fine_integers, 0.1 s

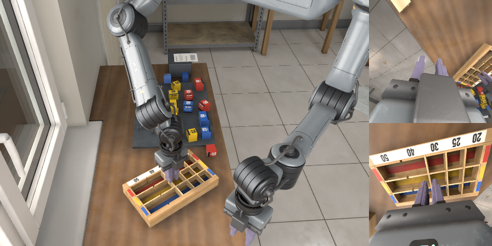R 351 -106 72, 0 0 -100, -97 24 0, 13. L 460 214 204, 0 0 -100, 0 -100 0, 30. Base. Camera 895 374 946, -59 -46 -66, -63 78 1
35076,-10550,7231,-19286,24761,16,1310,46005,21351,20422,-31400,-44,-15,3031,0,0,0

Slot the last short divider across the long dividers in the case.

33515,-12161,9779,-18984,25059,5,1710,46016,21335,20415,-31392,-43,-20,3031,-4,-17,-2
